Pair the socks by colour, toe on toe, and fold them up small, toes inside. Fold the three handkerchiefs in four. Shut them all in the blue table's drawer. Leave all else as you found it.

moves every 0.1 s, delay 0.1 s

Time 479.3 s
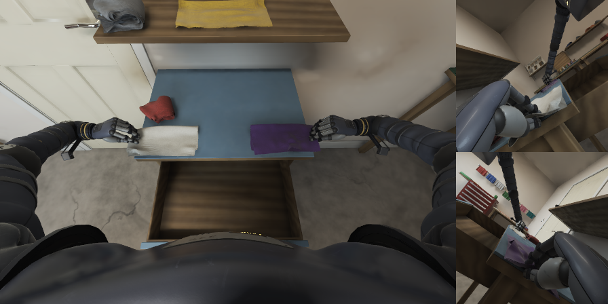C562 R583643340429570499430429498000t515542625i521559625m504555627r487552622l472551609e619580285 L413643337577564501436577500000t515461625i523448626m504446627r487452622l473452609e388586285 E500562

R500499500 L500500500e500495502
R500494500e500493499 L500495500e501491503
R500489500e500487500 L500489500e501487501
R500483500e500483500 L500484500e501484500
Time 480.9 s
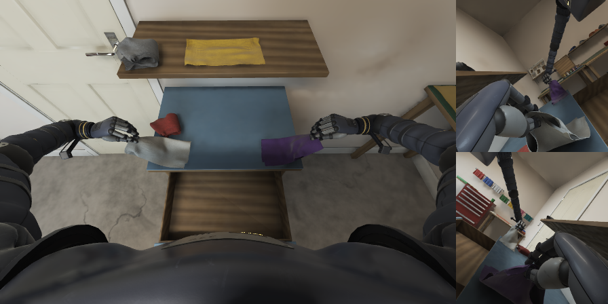C562 R583641339429571499430429499000t515542625i521559625m504554627r488550622l472551609e621578284 L413642337576564501436576500000t515460625i523448626m504448626r487453622l473452609e386583285 E500562

R500480500e500480500 L500480499e501480500
R500479500e500479500 L500479500e501480500
R500480500e500479500 L500480500e501480501
R500480500e500480500 L500481500e501480501
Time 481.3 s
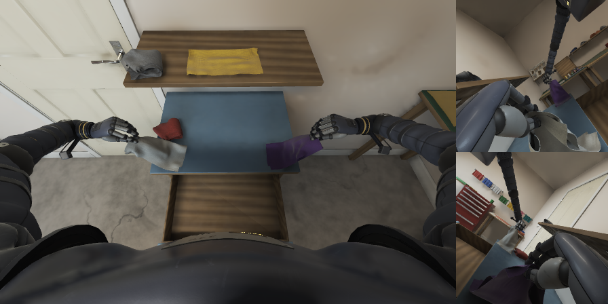C562 R583642340429570499430429499000t515542624i521559625m504554627r488550622l472551609e620580284 L413642337576564501436576500000t515460625i523448626m504448626r487453622l473452609e386584285 E500562

R500481500e500481500 L500481500e501481500
R500481500e500481499 L501480500e500481500
R500480499e500480499 L501480500e500480500
R500480499e500479500 L500480500e500480500
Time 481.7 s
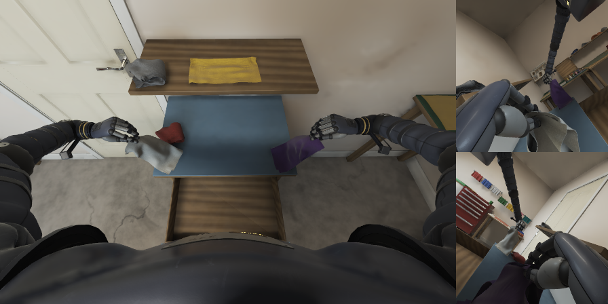C562 R583642339429570499430429499000t515542624i521559625m504554627r488550622l472551609e620579284 L413642337576564501436576500000t515460625i523448626m504448626r487453622l473452609e386583285 E500562

R500481500e500480500 L500481499e501481500
R500484500e497483501 L500484499e504484502
R500489500e496487502 L500488500e507489503
R500494500e498493501 L500494500e505495502
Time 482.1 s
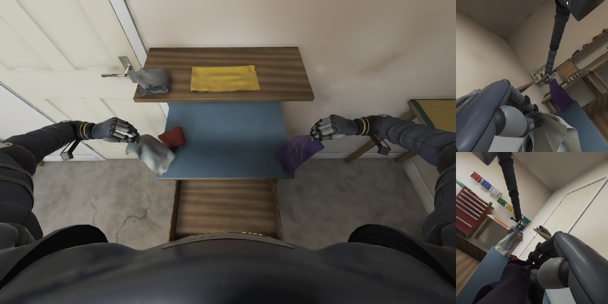C562 R583643339429570499430429499000t515542624i521559625m504554627r488550622l472551609e619580285 L413643337577564501436577500000t515460625i523448626m504448626r487453622l473452609e388585286 E500562

hold
hold
hold
hold
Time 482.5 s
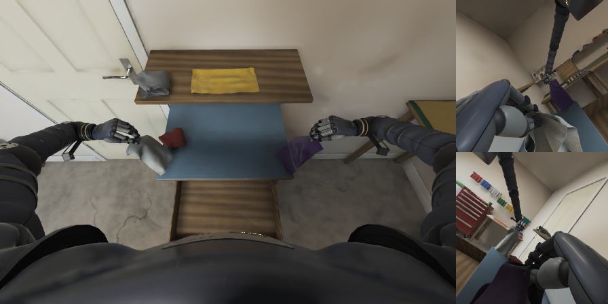C562 R583644339429570499430429499000t515542624i521559625m504554627r488550622l472551609e619580285 L413644337577564501436577500000t515460625i523448626m504448626r487453622l473452609e388585286 E500562

hold
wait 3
R499499500500501499500 L501499500
R494497499499504497500 L506497499499496503500
R488495497499508495500 L511494498498492507500
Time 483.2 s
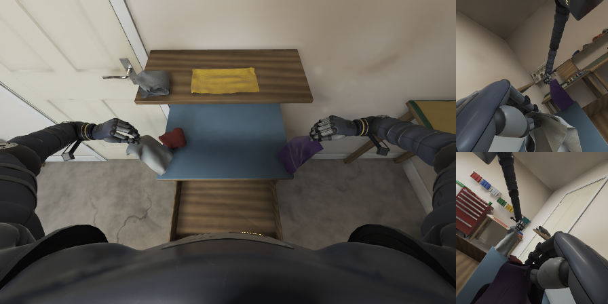C562 R582643339430572500428430501000t515542624i521559625m504554627r488550622l472551609e621578282 L415644337575566502434575498000t515460625i523448626m504448626r487453622l473452609e385583283 E500562

R485493495499510493500 L513491495498490509500
R484491494498511492500 L515491494498489510500
R483491495498511492500 L517491496498488510500
R483492496498512492500 L518491497498488510500
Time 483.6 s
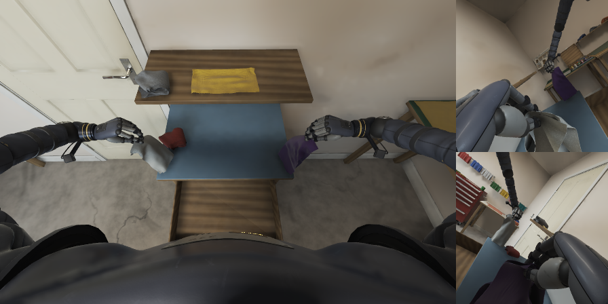C562 R577641338439579508422438513000t515542624i521559625m504554627r488550622l472551609e630569273 L420641336566575510427566486000t515460625i523448626m504448626r487453622l473452609e373570272 E500562

R483493497499512492500 L518491497498489510500
R482493496499511492500 L517492497498489510500
R482492496498511492500 L517492497498488509500
R482492496498512492500 L517492497498488509500
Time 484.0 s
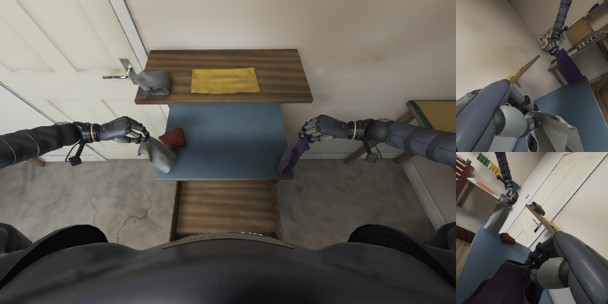C562 R568638337453587516419450530000t515542624i521559625m504554627r488550622l472551609e635563265 L428637335550585518421553469000t515460625i523448626m504448626r487453622l473452609e367562262 E500562

R483494496498512492500 L517494496497488509500
R484497496497513494500 L516496496496488507500
R484499496496513495500 L516498497495487505500
R484500496495513495500 L516500497495487505500
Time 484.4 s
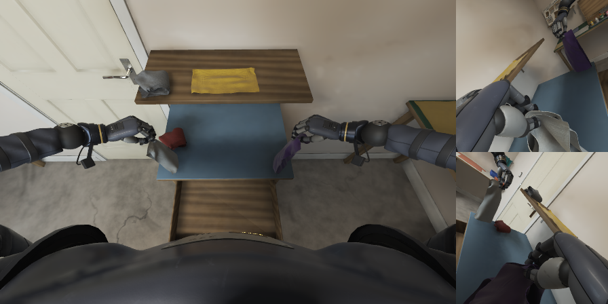C562 R562636335463591520421459545000t515542624i521559625m504554626r488550622l472551609e637559262 L434636334538590521422543454000t515460625i523448626m504448626r487453622l473452609e366559258 E500562

R483499497496513495500 L516500497496487506500
R483499497496514495500 L517499497496486505500
R483499497496514495500 L518498497495486505500
R484499497496513495500 L517499497495487505500
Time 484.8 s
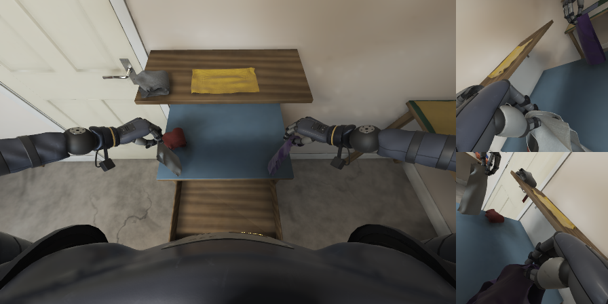C562 R554636333476595520431469565000t515542624i521559625m504554626r488550622l472551609e635552269 L442636332525595520432532434000t515460625i523448626m504448626r487453622l473452609e366553262 E500562

R485500497495513495500e488487524 L515499498496486505500e510480526
R485501497495514495500e489495522 L515500497495486506500e510489524
R485501496496513495500e488499522 L516500496495487506500
R484500496496513495500e487503523 L516500496495487506500e513498526
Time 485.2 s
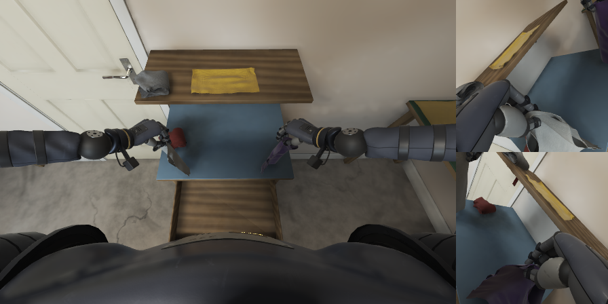C562 R549636332485597517442477578000t515542624i521559625m504554626r488550622l472551609e630548279 L448636331515597518443523421000t515460625i523448626m504449626r487453622l473452609e370547273 E500562

R484500494496514495500e488509519 L515501494496486504500e510506520
R486502490496514497500e490516514 L513502490496486502500e507513513
R487502488497514499500e490521512 L512502488497486501500e507517509
R487502487498514499500e488519514 L512502487498486501500e506519511
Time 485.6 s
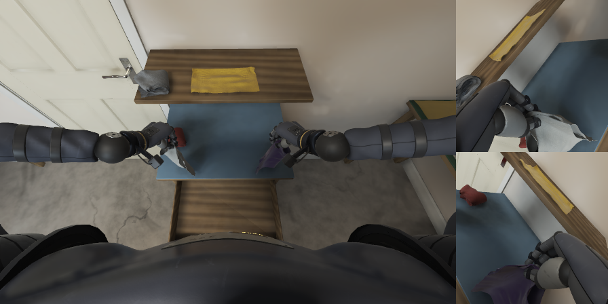C562 R543636328493599513458485590000t515542624i521559625m504554626r488550622l472551609e625554286 L454636327507599513460515410000t515460625i523448626m504449626r487453622l473452609e374551279 E500562

R487503487498514499500 L512503487498486501500e509522512
R487503487497514499500 L512503487497486501500
R487503488497515499500 L511503488497486501500
R487502488498515499500 L511502489498486501500
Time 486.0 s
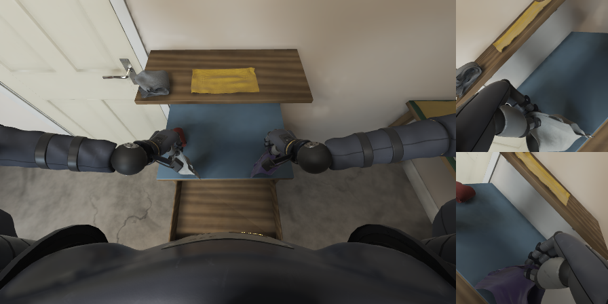C562 R537638323497599510478489597000t515542624i521559625m504554626r488550622l472551609e618562295 L459638322503599511480511403000t515460625i523448626m504449626r487453622l473452609e379559287 E500562

R490505484498511499500 L509505485498488501500
R496509479499507499500e487516508 L505508479499492501500
R499511476500505499500e491517504 L501511475500495501500
R500511474500504500500e493518501 L500511474500497500500
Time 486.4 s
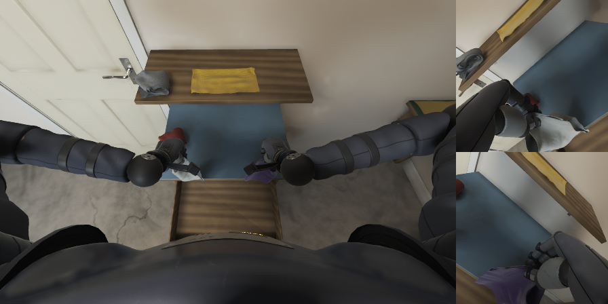C562 R534641313500600509494491599000t515542624i521559625m504554626r488550622l472551609e611569299 L461641312500600509496509400000t515460625i523448626m504449626r487453622l473452609e385567291 E500562

R500511475500503500500e493519499 L500511475500497500500
R500511476500503500500e493519498 L500511476500496500500
R500514477500503500500e492521497 L500514477
R500516479e493519497 L501517479e502523490
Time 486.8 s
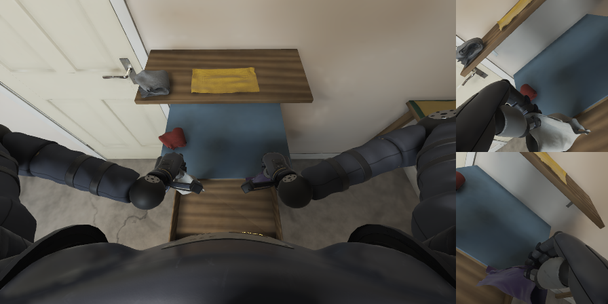C562 R534647303500600509499491600000t515542624i521559625m504554626r488550622l472551609e608578298 L462646302500600509500509400000t515460625i523448626m504449626r487453622l473452609e387575290 E500562

R501518481e496520492 L500518481e501524487
R500518481e500524486 L499519481e501522487
R500519481e502526482 L500519481e500522485
R500519481e503524480 L500518481e501520485
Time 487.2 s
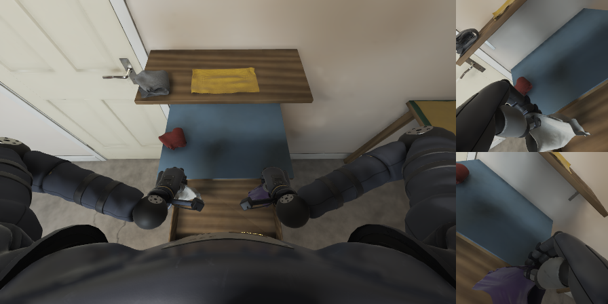C562 R534653295500600509499491600000t515542624i521559625m504554626r488550622l472551609e607588293 L462653295500600509500509400000t515460625i523448626m504449626r487453622l473452609e387585284 E500562

R501518482e503523478 L500518482e501518485
R501518482e503521478 L501518482e501519483
R500514486e502515483 L500514486e500514486
Le500506493
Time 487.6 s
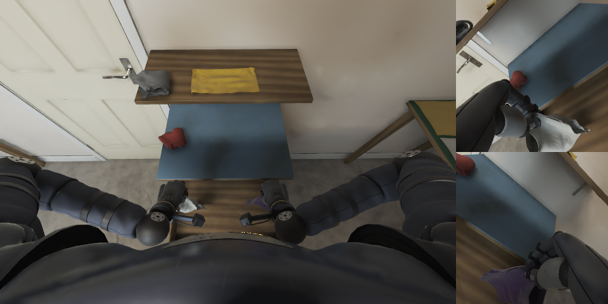C562 R534661288500600509499491600000t515542624i521559625m504554626r488550622l472551609e608597284 L462661287500600509500509400000t515460625i523448626m504449626r487453622l473452609e387593278 E500562

R500501499 L500501499
hold
hold
hold
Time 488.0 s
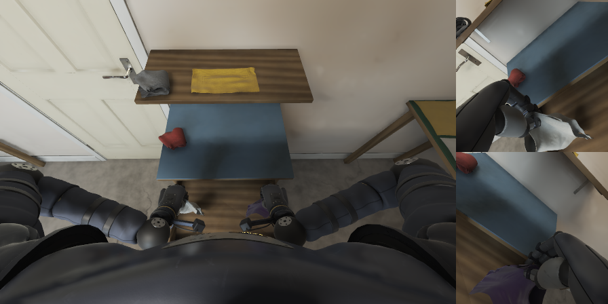C562 R534662287500600509499491600000t515542624i521559625m504554626r488550622l472551609e608597283 L462662286500600509500509400000t515460625i523448626m504449626r487453622l473452609e387593277 E500562

hold
hold
hold
hold
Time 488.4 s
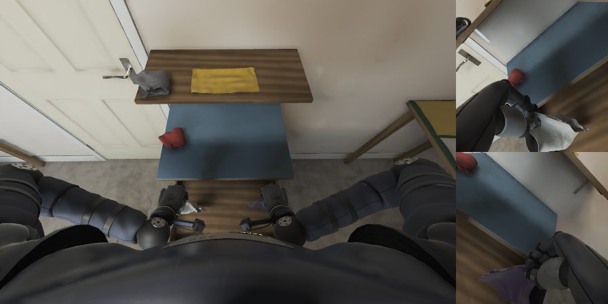C562 R534662287500600509499491600000t515542624i521559625m504554626r488550622l472551609e608597284 L462662286500600509500509400000t515460625i523448626m504449626r487453622l473452609e387593278 E500562

hold
hold
hold
hold
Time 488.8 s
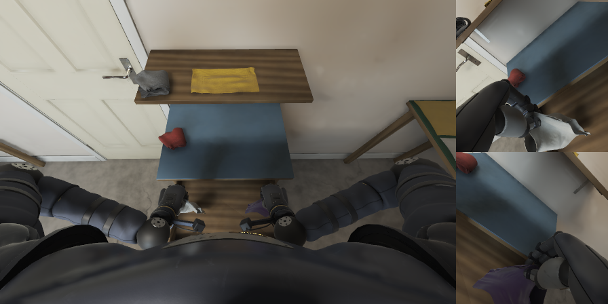C562 R534662287500600509499491600000t515542624i521559625m504554626r488550622l472551609e608597284 L462662286500600509500509400000t515460625i523448626m504449626r487453622l473452609e387593278 E500562

hold
hold
hold
hold
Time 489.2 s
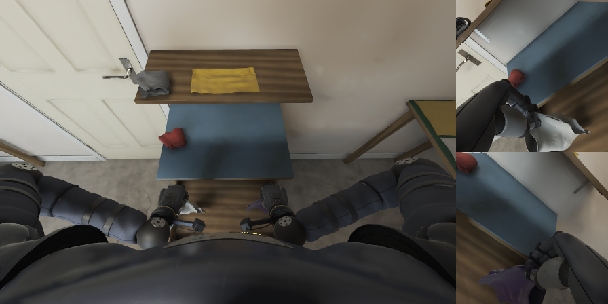C562 R534662287500600509499491600000t515542624i521559625m504554626r488550622l472551609e608597284 L462662286500600509500509400000t515460625i523448626m504449626r487453622l473452609e387593277 E500562

hold
hold
hold
hold
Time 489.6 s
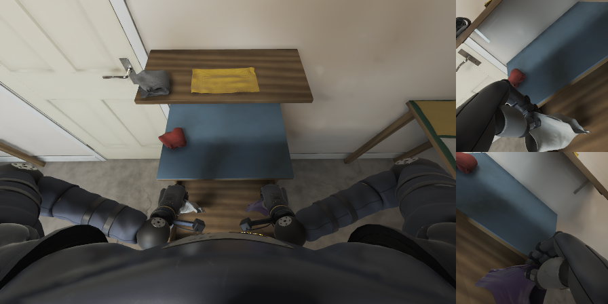C562 R534662287500600509499491600000t515542624i521559625m504554626r488550622l472551609e608597284 L462662286500600509500509400000t515460625i523448626m504449626r487453622l473452609e387593278 E500562

hold
hold
hold
hold
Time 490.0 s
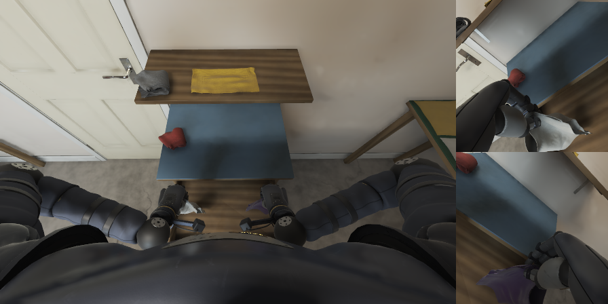C562 R534662287500600509499491600000t515542624i521559625m504554626r488550622l472551609e608597284 L462662286500600509500509400000t515460625i523448626m504449626r487453622l473452609e387593278 E500562

hold
hold
hold
hold
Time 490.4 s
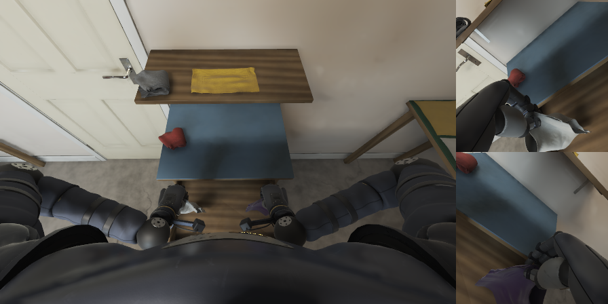C562 R534662287500600509499491600000t515542624i521559625m504554626r488550622l472551609e608597284 L462662286500600509500509400000t515460625i523448626m504449626r487453622l473452609e387593278 E500562

R501505501 L499505502499499500500
R503510503499500500500 L498510503
R503511503 L498511503499500500500
R503511504499500500500 L499511504
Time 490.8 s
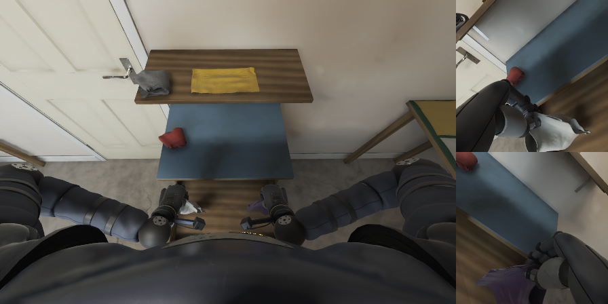C562 R535665288500600508499492600000t515542624i521559625m504554626r488550622l472551609e609597283 L461665287500600507501507400000t515459625i523448626m504449626r487453622l473452609e387593277 E500562

R502511505498500500500 L499511506499500500500
R501511507 L500511507498500500500
R500511509499500500500 L500511509498500500500
R499511510498500500500e497498505 L500511510e503498506
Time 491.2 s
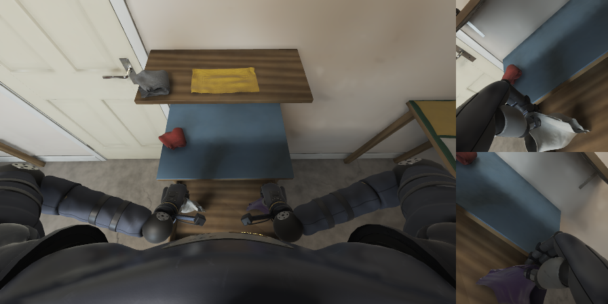C562 R536670291500600506499494600000t515542624i521559625m504554626r488550622l472551609e609596283 L461670290500600505501505400000t515459625i523448626m504449626r487453622l473452609e388593278 E500562

R499511509e497497506 L500511509499500500500
R500511509499500500500 L500511509498500500500
R500511511499500500500 L500511511
R500511512498500500500 L500511512499500500500
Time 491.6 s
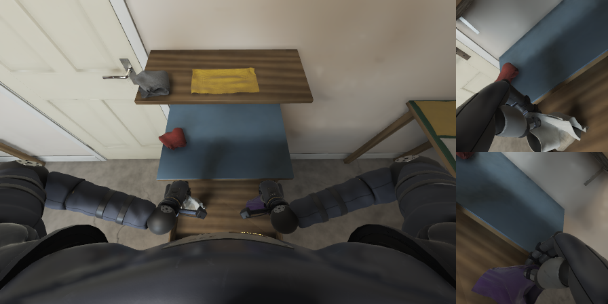C562 R535676295500600504499496600000t515542624i521559625m504554626r488550622l472551609e608596285 L461676294500600503501503400000t515459625i523448626m504449626r487453622l473452609e389593280 E500562

R500511512 L500511513499500500500
R500511513499500500500 L500511513499500500500
R500511513 L500511513499500500500
R500511513499500500500 L499511513499500500500
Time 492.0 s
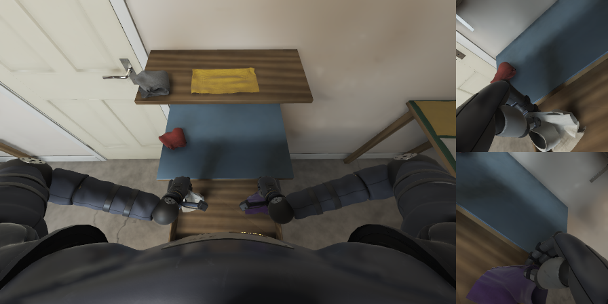C562 R535681300500600501499499600000t515542624i521559625m504554626r488550622l472551609e607596286 L461681300500600502501502400000t515459625i523448626m504449626r487453622l473452609e391594282 E500562

R500511513e496499506 L500511513499500500500
R500511513499500500500e495499506 L500511512499500500500
R500512511e495501504 L500512510499500500500
R500513509 L500513509
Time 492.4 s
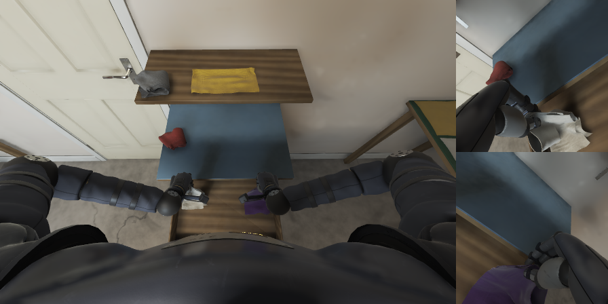C562 R535686306500600500499500600000t515542624i521559625m504554626r488550622l472551609e605596288 L461686305500600500501500400000t515459625i523448626m504449626r487453622l473452609e393594283 E500562

R500513508 L500513508e506503505
R500513508 L500513508e507503505
R501513508 L500513509
R500513509 L499513509
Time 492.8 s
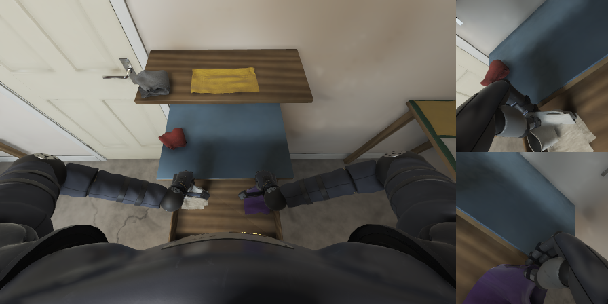C562 R535692310500600500499500600000t515542624i521559625m504554626r488550622l472551609e602598289 L461691309500600500501500400000t515459625i523448626m504449626r487453622l473452609e395596285 E500562

R500513509 L500513508
R500512508 L500512507
R500507504 L500507504
R500502501 L500502502
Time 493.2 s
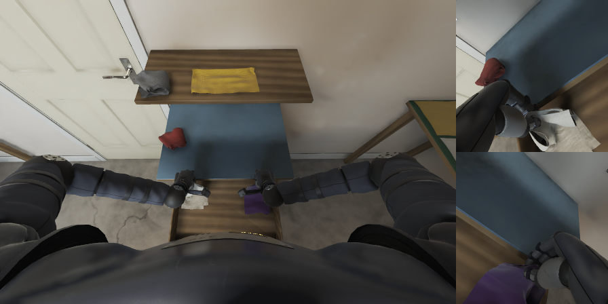C562 R535696313500600500499500600000t515542624i521559625m504554626r488550622l472551609e600600289 L461696312500600500501500400000t515459625i523448626m504449626r487453622l473452609e398598285 E500562

hold
hold
hold
hold
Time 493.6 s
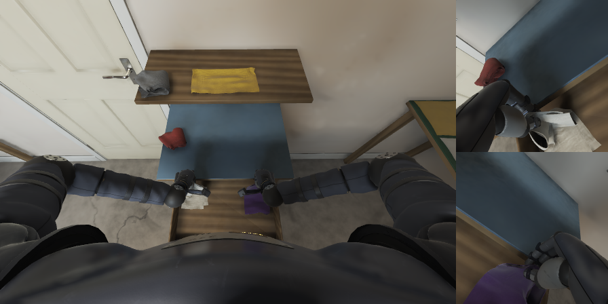C562 R535696313500600500499500600000t515542624i521559625m504554626r488550622l472551609e600600289 L461696312500600500501500400000t515459625i523448626m504449626r487453622l473452609e398598285 E500562

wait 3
R500504495502500500500 L499505496503500500500
R500509490504500500500e496508495 L499509492505500500500
R500511487504500500500 L499511490506500500500
R501511487505500500500 L499510491506500500500
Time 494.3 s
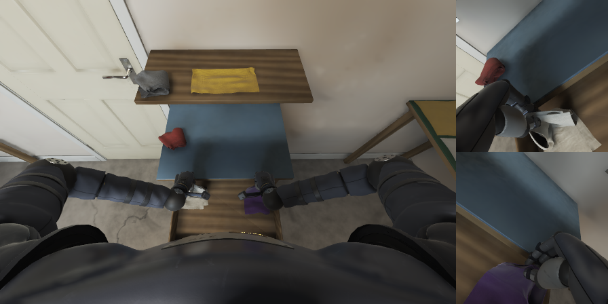C562 R535699310500600504499496600000t515542624i521559625m504554626r488550622l472551609e599603287 L460699310500600505501505400000t515459625i523448626m504449626r487453622l473452609e399601282 E500562

R501511487505500500500 L498511491506500500500e505510493
R500511487505500500500 L498511491506500500500
R500511489505500500500 L499511492506500500500
R500510489505500500500 L500511492506500500500
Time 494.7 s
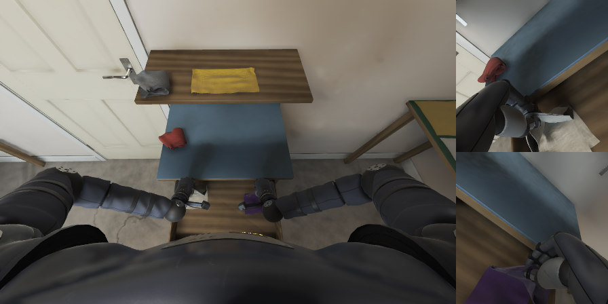C562 R535704304500599512499488599000t515542624i521559625m504554626r488550622l472551609e597608282 L460704306500599515501515401000t515460625i523448626m504449626r487453622l473452609e401606279 E500562

R500510489505500500500 L499511492506500500500
R500511488505500500500 L498511492506500500500
R500511488505500500500 L499511492506500500500
R500511489505500500500e491510492 L499511492506500500500
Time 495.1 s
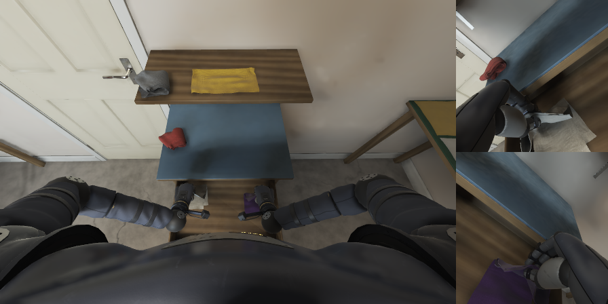C562 R535709300500598519499481598000t515542624i521559625m504554626r488550622l472551609e594613277 L459709303500597524501524403000t515460625i523448626m504449626r487453622l473452609e404611275 E500562

R501511489505500500500e490510492 L499511492506500500500
R500511489505500500500e491511490 L499511492506500500500
R500512490506500500500e490511489 L499511493506500500500
R500513491506500500500 L499511495506500500500
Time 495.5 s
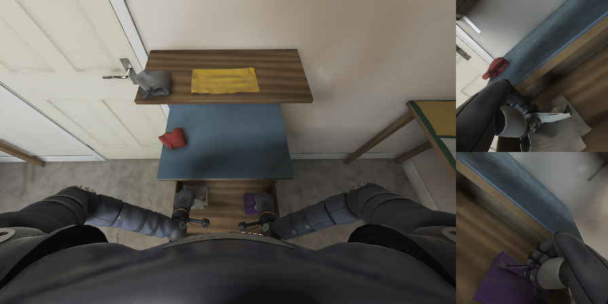C562 R536713296500597526499474597000t515542624i521559625m504554626r488550622l472551609e590617273 L459713301500595531501531405000t515460625i523448626m504449626r487453622l473452609e408616270 E500562

R500513492505500500500 L499511495506500500500
R500513492505500500500e491511483 L499512495506500500500
R500513491505500500500e492512479 L499512495506500500500
R500512491505500500500e491510482 L500511495505500500500
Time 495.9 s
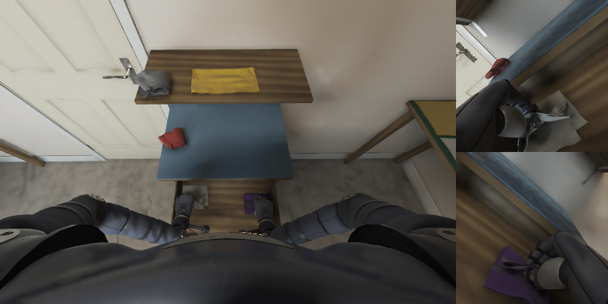C562 R536719293500594534499466594000t515543624i521559625m504554626r488550622l472551609e586622266 L458718299500592540501540408000t515460625i523448626m504449626r487453622l473452609e413620266 E500562

R500507495 L500506497503500500500
hold
hold
hold
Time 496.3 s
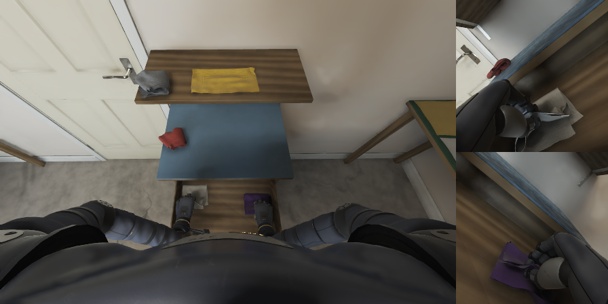C562 R536721291500593537499463593000t515543624i521559625m504554626r488550622l472551609e584624264 L458720298500590544501544410000t515460625i523448626m504449626r487453622l473452609e415622265 E500562

hold
hold
R500503500499500500500 L500504500
R500507501 L500509500
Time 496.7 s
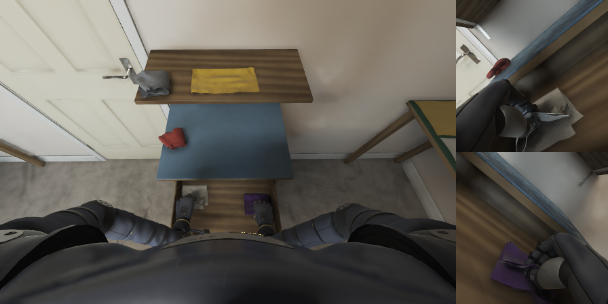C562 R536721291500593537499463593000t515543624i521559625m504554626r488550622l472551609e584624264 L458720298500590543501543410000t515460625i523448626m504449626r487453622l473452609e416622264 E500562

R500508501498500500500 L500511500
R500507501498500500500 L500509501
R501505501498500500500 L500505501
hold
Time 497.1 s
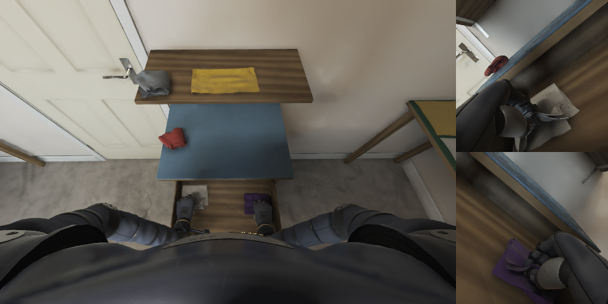C562 R536725291500594535499465594000t515543624i521559625m504554626r488550622l472551609e582624263 L458724298500590544501544410000t515460625i523448626m504449626r487453622l473452609e419624263 E500562

hold
hold
hold
R500499499499500500500t501515494i500493498l500501500 L500500499t501483494m500505498l500499500
R500498499498500500500t501507497i500497499m500500498r499505501l499506500 L500499499499500500500t501491496i498505498m500499499r499494500l498494501
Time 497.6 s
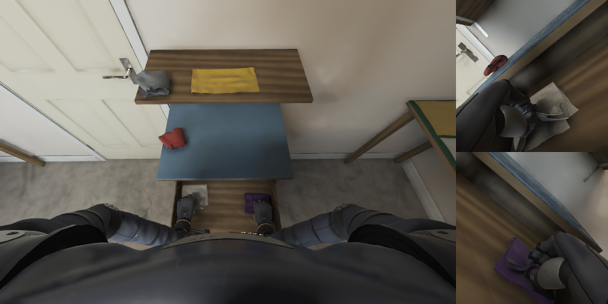C562 R536725291500594533499467594000t515543624i521559625m504554626r488550622l472552609e583624264 L458725298500590543501543410000t515460625i523448626m504449626r487453622l473451609e419624263 E500562

R500499499498500500500t500491500i500506500m500510499r500512501l499514501 L500499498t500506499i499491500m500488500r499486501l498486501
R500499499497500500500t500481500i500511500m500513499r500516500l500518500 L500498499499500500500t500517499i498483499m501486499r499478500l499480500
R499498499497500500500t499479500i500512500m500515500r500517500l501514500 L500498499498500500500t501519500i499481500m500483500r500484500
R500498499497500500500t500486500r500510499l501509499 L500499499i499487499m500489500r501491499l501492499e499497505
